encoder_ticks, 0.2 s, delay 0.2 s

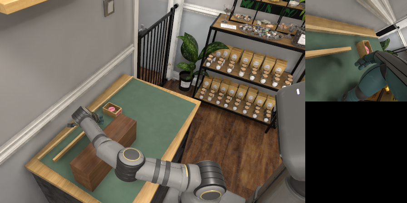R joints -27 81 -76 56 43 65 47, 613 -121 77, -17 -3 -98, 36 -93 -4, 71, tips 12 -3 104, 18 81 106, 3 81 105. Torso joints 482. Base. Camera 100 429 939, 29 -68 -68, -89 -45 7
1736,2975,1179,2690,2539,2786,2584,71,12,-3,104,18,81,106,3,81,105,482,0,0,2048

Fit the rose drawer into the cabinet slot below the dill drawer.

1794,3034,1118,2609,2512,2827,2808,71,13,-2,104,18,81,106,3,81,105,482,0,0,2048
